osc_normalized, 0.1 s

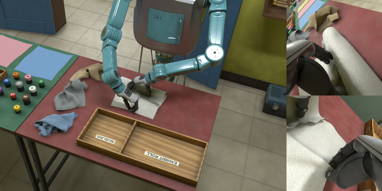R 539 -53 774, 0 0 -100, 7 100 0, 0, tips 16 42 122, 21 57 125, 4 56 124. L 408 -41 781, 0 0 -100, 10 99 0, 96, tips 14 11 123, 21 -105 124, 4 -105 125. Base. Camera 1647 282 2025, -69 -17 -70, -29 95 6

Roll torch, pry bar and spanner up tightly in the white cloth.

[0.000, 0.000, 0.000, 0.000, 0.000, 0.000, 1.00, 0.000, 0.000, 0.000, 0.000, 0.000, 0.000, 0.000, 0.000, 0.000, -0.002, 0.001, -0.003, 0.000, 0.000, 0.000, -1.00, 0.000, 0.000, 0.000, 0.000, 0.000, 0.000, 0.000, 0.000, 0.000, 0.000, 0.000, 0.000]
